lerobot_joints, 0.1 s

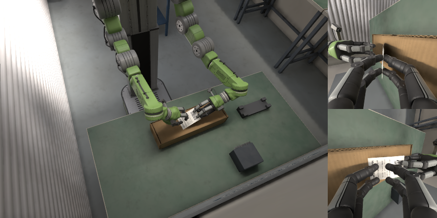R joints -4 24 55 19 79 -117 -44, 625 -3 994, -2 63 -77, -2 77 64, 14, tips 19 -15 147, 18 15 147, -18 15 147, -18 -15 147. L joints 12 29 31 32 106 -124 -50, 631 89 991, 3 -89 -46, -2 45 -89, 0, tips 18 8 146, 18 -5 146, -18 -6 147, -18 6 146. Torso joints 748. Base. Camera 1005 -302 1936, -43 22 -88, 37 93 4
{"right_j1.pos": -3.6, "right_j2.pos": 24.2, "right_j3.pos": 54.6, "right_j4.pos": 19.2, "right_j5.pos": 78.8, "right_j6.pos": -116.9, "right_j7.pos": -44.2, "right_grip.pos": 11, "right_thumb_x.pos": 18.6, "right_thumb_y.pos": -15.3, "right_thumb_z.pos": 146.8, "right_index_x.pos": 18.4, "right_index_y.pos": 14.9, "right_index_z.pos": 146.7, "right_middle_x.pos": -18.4, "right_middle_y.pos": 14.8, "right_middle_z.pos": 146.7, "right_ring_x.pos": -18.4, "right_ring_y.pos": -14.7, "right_ring_z.pos": 146.6, "left_j1.pos": 11.9, "left_j2.pos": 28.9, "left_j3.pos": 31.2, "left_j4.pos": 31.7, "left_j5.pos": 105.9, "left_j6.pos": -123.7, "left_j7.pos": -49.9, "left_grip.pos": 0, "left_thumb_x.pos": 18.3, "left_thumb_y.pos": 7.5, "left_thumb_z.pos": 146.3, "left_index_x.pos": 18.4, "left_index_y.pos": -5.4, "left_index_z.pos": 146.4, "left_middle_x.pos": -18.4, "left_middle_y.pos": -6.0, "left_middle_z.pos": 146.5, "left_ring_x.pos": -18.4, "left_ring_y.pos": 6.5, "left_ring_z.pos": 146.4, "t1.pos": 748.4, "forward.pos": 0.0, "left.pos": 0.0, "turn_left.pos": 0.0}

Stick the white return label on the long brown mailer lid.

{"right_j1.pos": -6.1, "right_j2.pos": 24.4, "right_j3.pos": 51.4, "right_j4.pos": 20.4, "right_j5.pos": 76.2, "right_j6.pos": -112.3, "right_j7.pos": -45.9, "right_grip.pos": 12, "right_thumb_x.pos": 18.6, "right_thumb_y.pos": -15.3, "right_thumb_z.pos": 146.8, "right_index_x.pos": 18.4, "right_index_y.pos": 14.9, "right_index_z.pos": 146.7, "right_middle_x.pos": -18.4, "right_middle_y.pos": 15.1, "right_middle_z.pos": 146.8, "right_ring_x.pos": -18.4, "right_ring_y.pos": -15.0, "right_ring_z.pos": 146.7, "left_j1.pos": 10.6, "left_j2.pos": 27.0, "left_j3.pos": 33.7, "left_j4.pos": 34.6, "left_j5.pos": 98.6, "left_j6.pos": -124.1, "left_j7.pos": -47.7, "left_grip.pos": 0, "left_thumb_x.pos": 18.3, "left_thumb_y.pos": 5.0, "left_thumb_z.pos": 145.1, "left_index_x.pos": 18.4, "left_index_y.pos": -3.4, "left_index_z.pos": 145.3, "left_middle_x.pos": -18.4, "left_middle_y.pos": -0.9, "left_middle_z.pos": 144.6, "left_ring_x.pos": -18.4, "left_ring_y.pos": 2.5, "left_ring_z.pos": 144.3, "t1.pos": 748.4, "forward.pos": -0.2, "left.pos": -0.1, "turn_left.pos": 0.0}
